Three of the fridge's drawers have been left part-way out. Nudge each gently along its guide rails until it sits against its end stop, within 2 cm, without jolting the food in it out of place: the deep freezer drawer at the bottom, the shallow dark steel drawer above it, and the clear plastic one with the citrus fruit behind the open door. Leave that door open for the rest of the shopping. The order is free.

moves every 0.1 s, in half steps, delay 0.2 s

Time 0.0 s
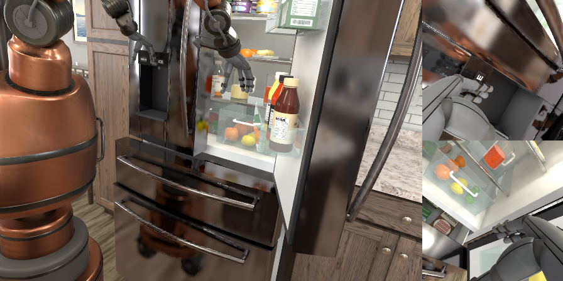C519 R518531465500600500571500570081t513490603i518589604m503590605r489590602e455433415 L437522534500600500428500431080t513510603i518411604m503411605r489410602e363421520

hold
L500498500
R500504500
R500512500e500512500 Le490508497
R498518499e498520499 Le485514495
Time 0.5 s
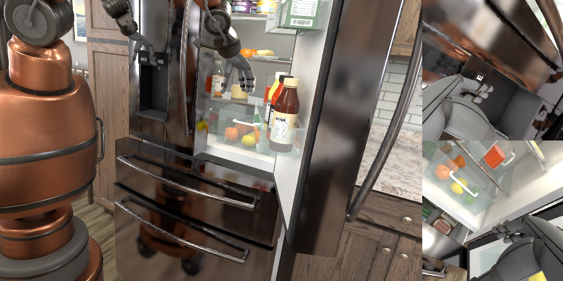C519 R518531465500600500571500570081t513490603i518589604m503590605r489590602e455433415 L437522534500600500428500431080t513510603i518411604m503411605r489410602e363421520

R498520499e497524501 Le481518494
R500522500e497526501 Le478520495
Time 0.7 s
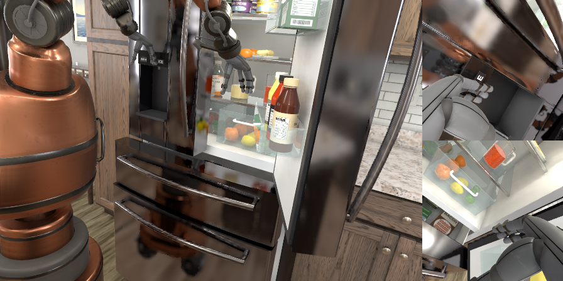C519 R518534465499600500571500570081t513490603i518589604m503590605r489590602e455435415 L437522534500600500428500431080t513510603i518411604m503411605r489410602e362423519

R500530500e500532500 Le476524495
R500534500e500534500 Le475528494
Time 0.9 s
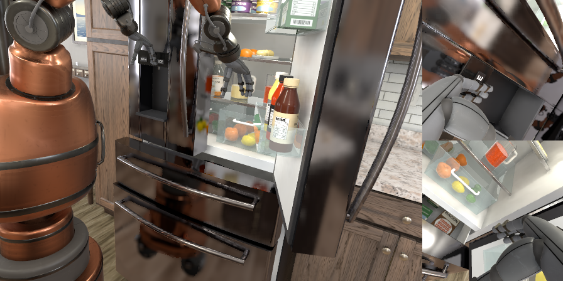C519 R518537465500600500571500570081t513490603i518589604m503590605r489590602e455438416 L437522534500600500428500431080t513510603i518411604m503411605r489410602e360425519

R500536500e500538500 Le475530494
R498538499e500540500 Le475532494
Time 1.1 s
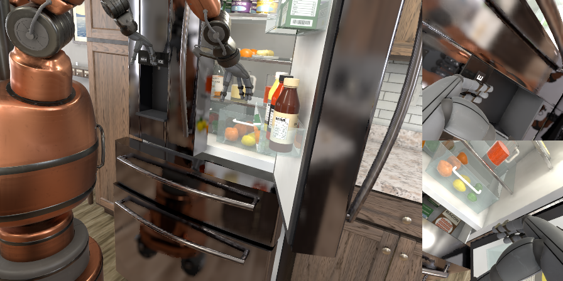C519 R518539465500600500571500570081t513490603i518589604m503590605r489590602e455442416 L437522534500600500428500431080t513510603i518411604m503411605r489410602e357428518

R498540499e500540500 Le475534494
R500542500e500542500 Le476536495
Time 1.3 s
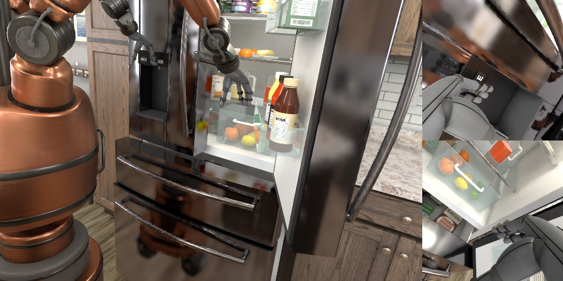C519 R518544465500600500571500570081t513490603i518589604m503590605r489590602e455446415 L437522534500600500428500431080t513510603i518411604m503411605r489410602e354431517

R500542500e500542500 Le476536495
R500542500e500542500 Le479536493
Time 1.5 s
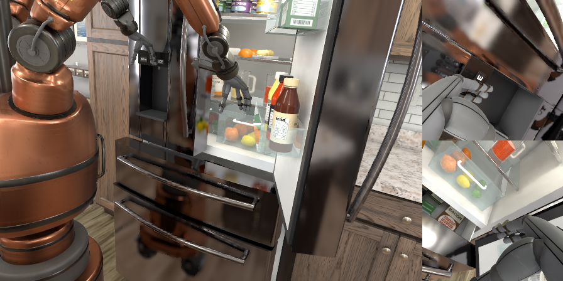C519 R518548465500600500571500570081t513490603i518589604m503590605r489590602e455451415 L437522534500600500428500431080t513510603i518411604m503411605r489410602e352435517

R500540500e500540500 Le481536494
R500536500e498538499 Le483536495
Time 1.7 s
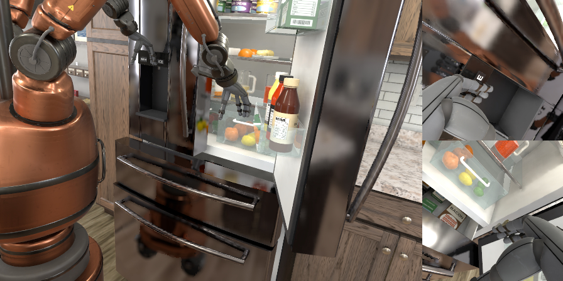C519 R518553465500600500571500570081t513490603i518589604m503590605r489590602e455456415 L437522534500600500428500431080t513510603i518411604m503411605r489410602e349439516

R500534500e498536499 Le485536495
R498530499e498532499 Le487532496
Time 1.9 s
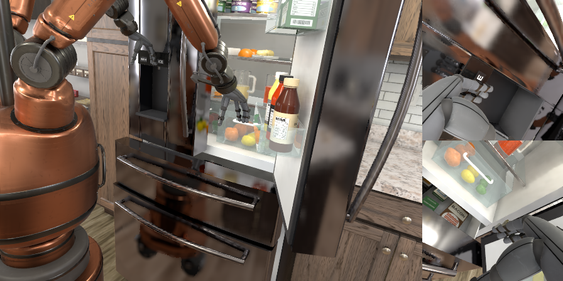C519 R518559465500600500571500570081t513490603i518589604m503590605r489590602e455460415 L437522534500600500428500431080t513510603i518411604m503411605r489410602e347443516

R498526499e498526499 Le490526497
R500522500e500522500 L500500500e492522498
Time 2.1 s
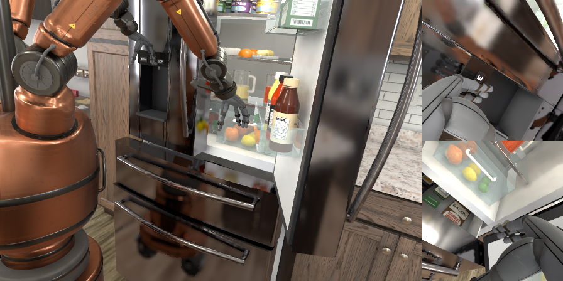C519 R518561465500600500571500570081t513490603i518589604m503590605r489590602e455464415 L437522534500600500428500431080t513510603i518411604m503411605r489410602e346447515

R500518500e500518500 Le494516498
R500512500e500512500
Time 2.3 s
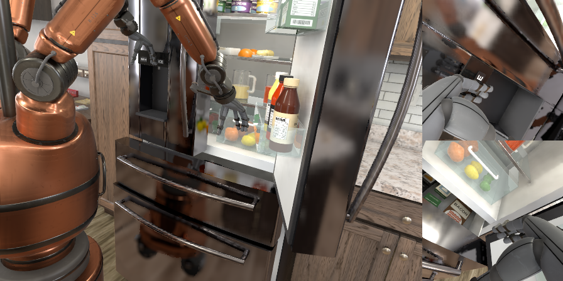C519 R518564465500600500571500570081t513490603i518589604m503590605r489590602e455466415 L437522534500600500428500431080t513510603i518411604m503411605r489410602e345450515

hold
hold
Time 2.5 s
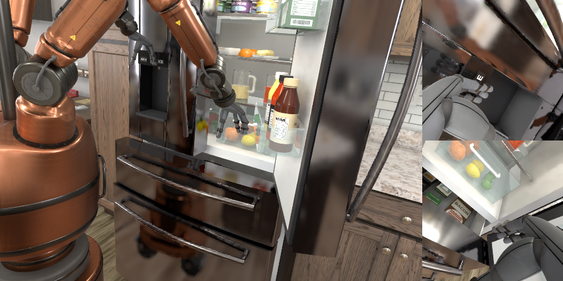C519 R518566465500600500571500570081t513490603i518589604m503590605r489590602e455468415 L437522534500600500428500431080t513510603i518411604m503411605r489410602e344451515

R499502504
R498508518503496497500
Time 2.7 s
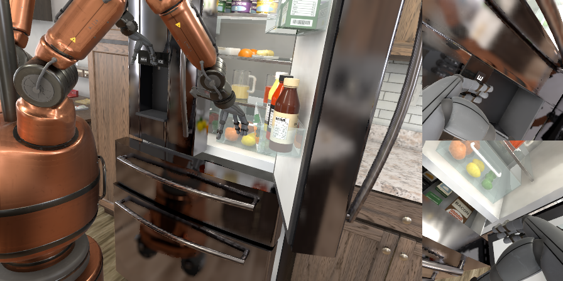C519 R518566465500600500571500570081t513490603i518589604m503590605r489590602e455468415 L437522534500600500428500431080t513510603i518411604m503411605r489410602e344451515

R500516540506494494500
R503526564509490492500
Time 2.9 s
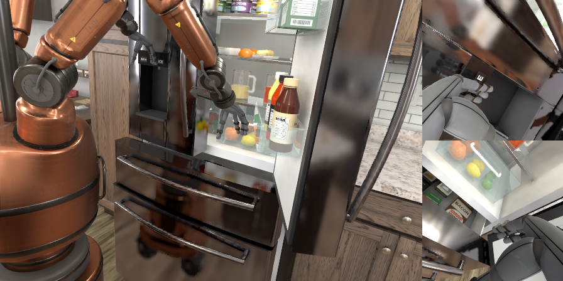C519 R518566466500600500571500570081t513490603i518589604m503590605r489590602e456469415 L437522534500600500428500431080t513510603i518411604m503411605r489410602e344451515

R502532587509488490500
R501536597512488489500
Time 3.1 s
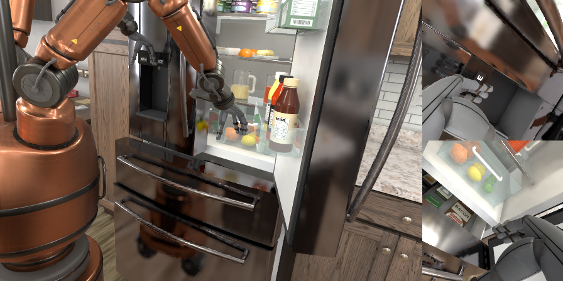C519 R518569474503600504568495573081t513490603i518589604m503590605r489590602e459472416 L437522533500600500428500431080t513510603i518411604m503411605r489410602e344451515

R501536603512488489500
R504536600511488491500
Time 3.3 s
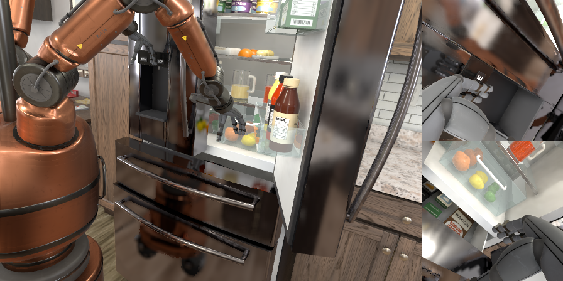C519 R519573485507599508564489576081t513490603i518589604m503590605r489590602e465477418 L437522534500600500428500431080t513510603i518411604m503411605r489410602e344451515

R506534602513486492500
R510534602513486492500
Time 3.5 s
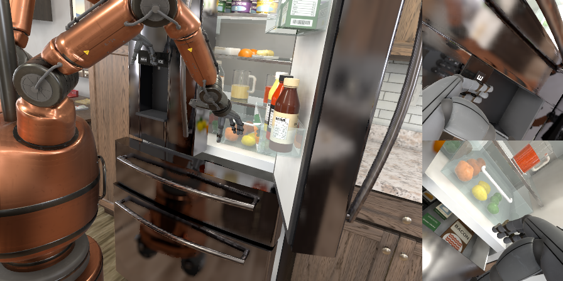C519 R519576493509599512561485578081t513490603i518589604m503590605r489590602e470484422 L437522534500600500428500431080t513510603i518411604m503411605r489410602e344451515

R515530599514488490500
R519522592511490491500
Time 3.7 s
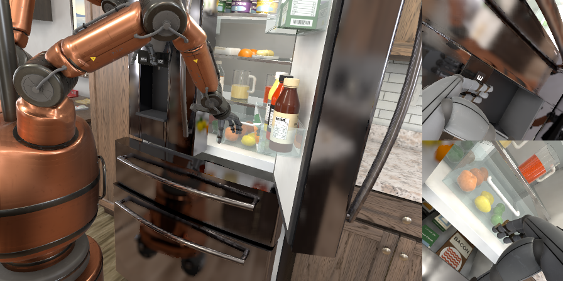C519 R521581507512598518555478580081t513490603i518589604m503590605r489590602e474492426 L437522534500600500428500431080t513510603i518411604m503411605r489410602e344451515

R524514579508492494500
R521506559505496497500
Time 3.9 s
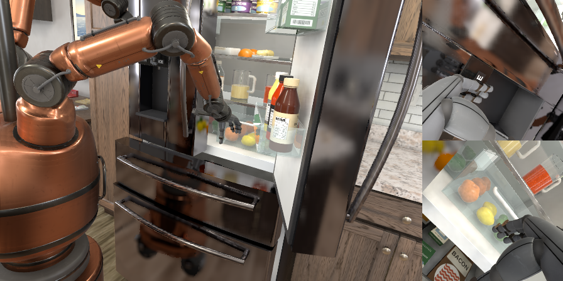C519 R522583516514597522552474581081t513490603i518589604m503590605r489590602e477499431 L437522534500600500428500431080t513510603i518411604m503411605r489410602e344451515

R519502539
R515500526
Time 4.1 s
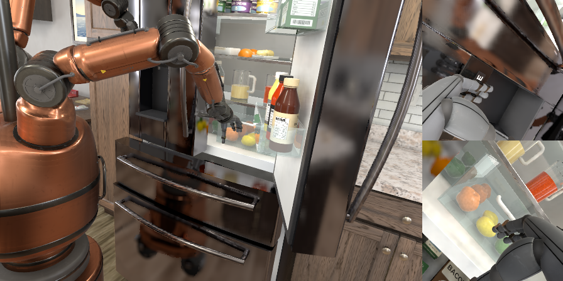C519 R525585524515596525549471582081t513490603i518589604m503590605r489590602e478503436 L437522534500600500428500431080t513510603i518411604m503411605r489410602e344451515

R510498520
R511500518
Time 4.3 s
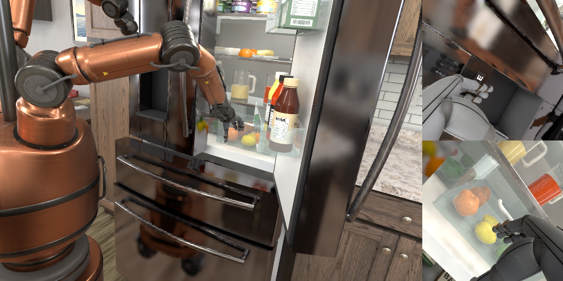C519 R527585528515596525549471582081t513490603i518589604m503590605r489590602e478504440 L437522534500600500428500431080t513510603i518411604m503411605r489410602e344451515

R514498523
R519498533m500507498
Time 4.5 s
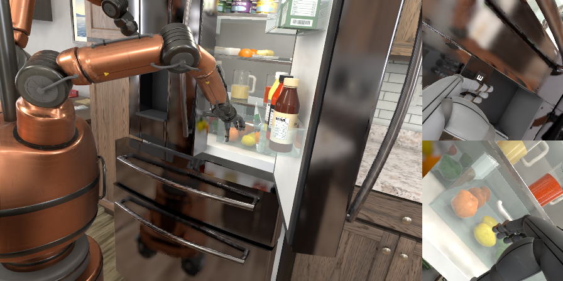C519 R528585529515596525549470582081t513490603i518589604m504584606r489590602e478505441 L437522533500600500428500431080t513510603i518411604m503411605r489410602e344451515

R525498541m499509498
R526498546m499510498 L501502503
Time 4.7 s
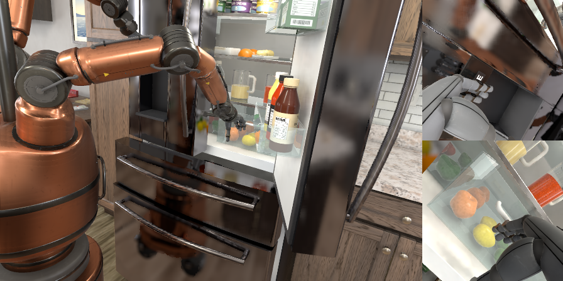C519 R529585531515595526549470582081t513490603i518589604m504583607r489590602e478507444 L437522533500600500428500431080t513510603i518411604m503411605r489410602e344451515

R527498546m499511497
R526498544m499512497
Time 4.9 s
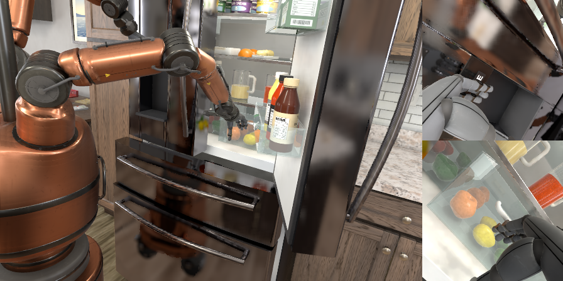C519 R532585536515595526549470582081t513490603i518589604m503584607r489590602e477509449 L437522533500600500428500431080t513510603i518411604m503411605r489410602e344451515

R523496541m500512497
R520494536m500512497
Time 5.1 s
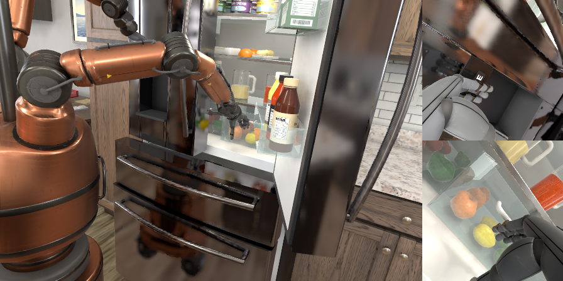C519 R535585541515595526549470582081t513490603i518589604m503586606r489590602e476512454 L437522533500600500428500431080t513510603i518411604m503411605r489410602e344451515

R517494533500500500500m500512496
R514494528 L499500502
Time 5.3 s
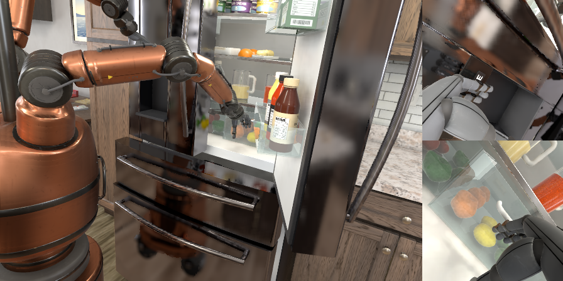C519 R536585543515596525549470582081t513490603i518589604m503587606r489590602e475514459 L437522533500600500428500431080t513510603i518411604m503411605r489410602e344451515

R512494523m500512496
R509492518m500512496
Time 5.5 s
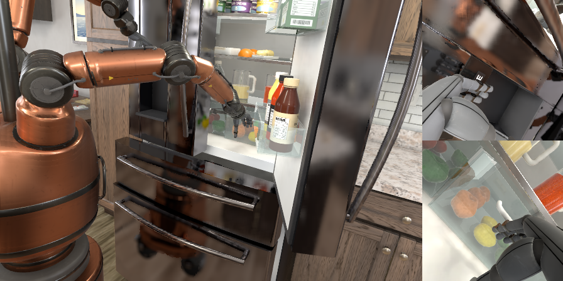C519 R538586546515595526549470582081t513490603i518589604m503588606r489590602e474517462 L437522533500600500428500431080t513510603i518411604m503411605r489410602e344451515

R508492515
R507492513
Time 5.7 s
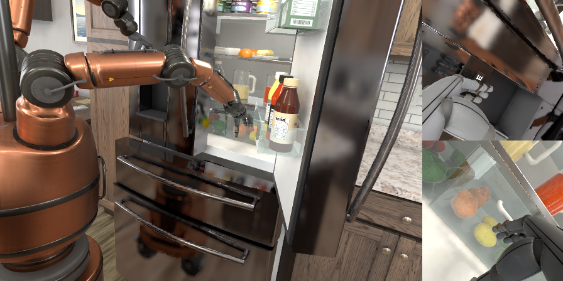C519 R539586548515596526550470582081t513490603i518589604m503588606r489590602e474519464 L437522533500600500428500431080t513510603i518411604m503411605r489410602e344451515

R505492510m500512495
R504492508
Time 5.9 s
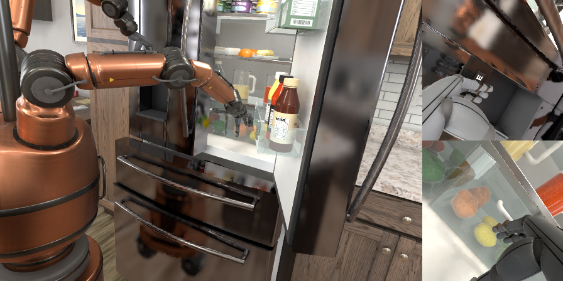C519 R540586549515596526550470582081t513490603i518589604m503589606r489590602e473520465 L437522533500600500428500431080t513510603i518411604m503411605r489410602e344451515

hold
hold
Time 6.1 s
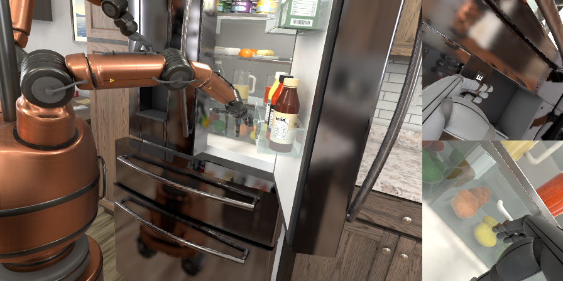C519 R540586549515596525550470582081t513490603i518589604m503589605r489590602e473521465 L437522533500600500428500431080t513510603i518411604m503411605r489410602e344451515

R504490508
hold
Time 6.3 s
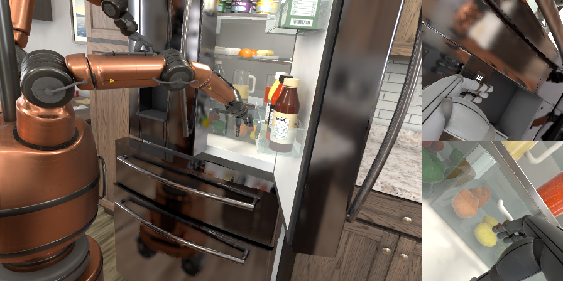C519 R540586549515596525550471582081t513490603i518589604m503589605r489590602e473521465 L437522533500600500428500431080t513510603i518411604m503411605r489410602e344451515

R495492490498500499500
R482496469497500501500
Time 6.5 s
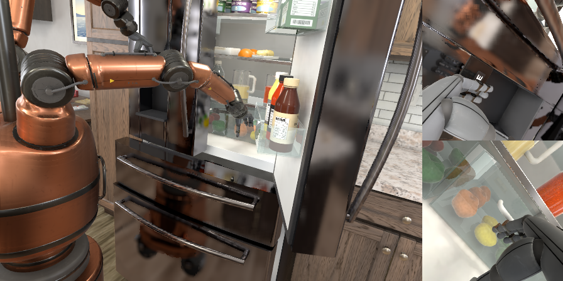C519 R540586549515596525550470582081t513490603i518589604m503589605r489590602e473521466 L437522533500600500428500431080t513510603i518411604m503411605r489410602e344451515

R467500439495500503500m501508498
R452506414494498505500m500496502
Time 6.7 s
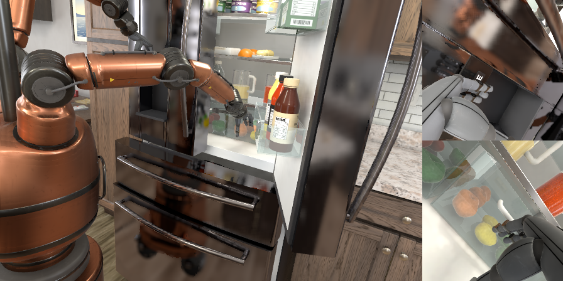C519 R538586547515596525550471582081t513490603i518589604m503598602r489590602e474516462 L437522534500600500428500431080t513510603i518411604m503411605r489410602e344451515

R444508403494498505500m500491504
R443508402493500502500m500490503
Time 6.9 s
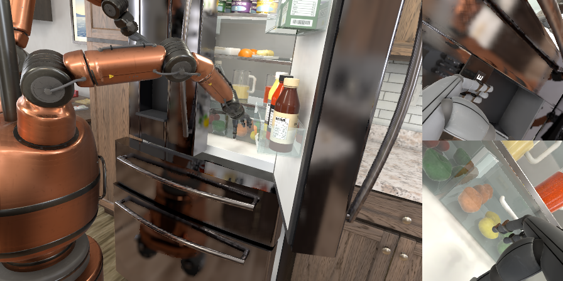C519 R532587535513597523550474583081t513490603i518589604m503598603r489590602e476509453 L437522534500600500428500431080t513510603i518411604m503411605r489410602e344451515

R444508405493500502500
R443510407494500505500
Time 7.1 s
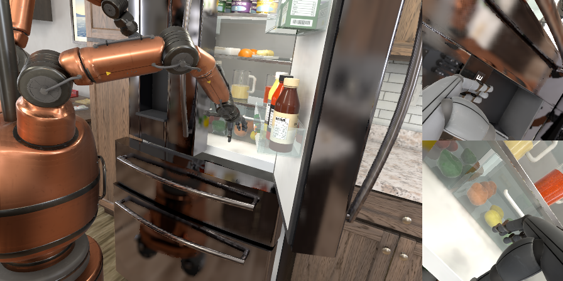C519 R527587527513597521550476583081t513489603i518589604m503592605r489590602e477503443 L437522533500600500428500431080t513510603i518411604m503411605r489410602e344451515

R444510405494500506500e497474415
R444510403494498505500e493476416
